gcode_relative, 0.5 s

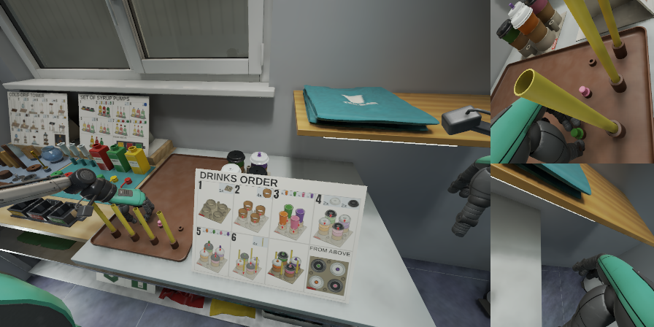R 426 -284 295, 0 0 -100, 89 -46 0, 96, tips 15 -12 123, 21 106 124, 4 106 125, -13 107 122, -28 104 102. L 397 501 32, -7 8 -99, -69 72 11, 20, tips 15 -30 125, 24 -64 125, 6 -64 125, -10 -40 66, -22 -39 59. Base. Camera 124 24 554, 77 23 -59, 27 -96 -2

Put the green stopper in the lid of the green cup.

T2 G91 G1 X0.0 Y0.0 Z0.0 A0.0 B0.0 C0.0 S3.9
T2 M100 (thumb) 0.2 -7.6 0.1
T2 M100 (index) 0.0 7.3 0.1
T2 M100 (middle) 1.0 6.4 0.1
